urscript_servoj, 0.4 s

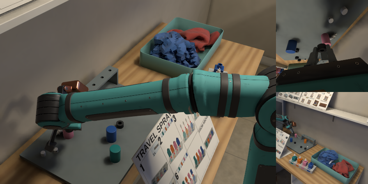R joints -30 3 107 -36 66 93, 674 211 108, 36 -41 -84, 76 65 1, 28. Base. Camera 78 595 824, 49 -61 -63, -75 -66 5
servoj([-0.5177, 0.0596, 1.8759, -0.6281, 1.1527, 1.6262])
rq_move(190)
set_base([0.000, 0.000, 0.0000])

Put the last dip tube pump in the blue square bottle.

servoj([-0.5504, 0.1126, 1.8911, -0.5603, 1.3757, 2.0758])
rq_move(204)
